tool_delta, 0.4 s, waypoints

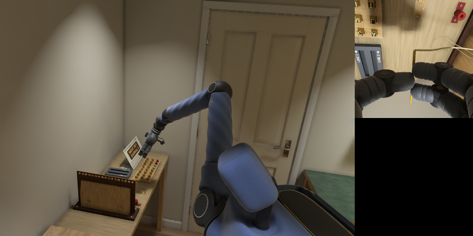R -171 820 1538, -43 90 -10, -8 -15 -99, 0, tips 0 -11 159, 15 7 160, -15 7 160. Base. Camera 1073, 2 33 94, 100 -7 0

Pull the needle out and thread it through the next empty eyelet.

R504568518489510440500t500507495i500494496m500493496 B500500500
